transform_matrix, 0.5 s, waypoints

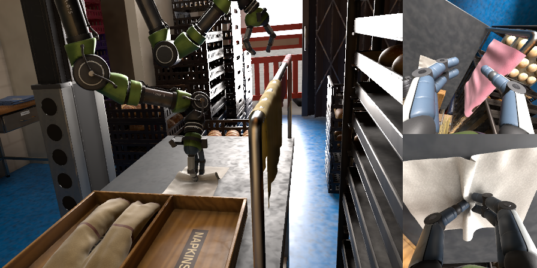R 379 -91 16, 0 0 -100, 1 100 0, 2, tips 0 -9 142, 12 11 145, -12 9 144. L 555 276 388, 9 -1 -100, 94 34 8, 40, tips 0 29 146, 12 -28 146, -12 -28 146. Base. Camera 717 -1063 470, -29 91 -29, 96 28 -8
right matrix: -1.000 0.008 0.005 0.379 0.008 1.000 -0.003 -0.091 -0.005 -0.003 -1.000 0.016; gripper: 0.002; thumb: 0.000 -0.009 0.142; index: 0.012 0.011 0.145; middle: -0.012 0.009 0.144
left matrix: -0.341 0.936 0.087 0.555 0.939 0.343 -0.008 0.276 -0.037 0.079 -0.996 0.388; gripper: 0.040; thumb: 0.000 0.029 0.146; index: 0.012 -0.028 0.146; middle: -0.012 -0.028 0.146
base: 0.000 0.000 0.000

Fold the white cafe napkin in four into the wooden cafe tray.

right matrix: -1.000 0.008 0.002 0.379 0.008 1.000 0.005 -0.090 -0.001 0.005 -1.000 0.026; gripper: 0.000; thumb: 0.000 -0.002 0.140; index: 0.012 0.003 0.143; middle: -0.012 0.004 0.143
left matrix: -0.339 0.937 0.089 0.555 0.940 0.341 -0.007 0.276 -0.037 0.081 -0.996 0.387
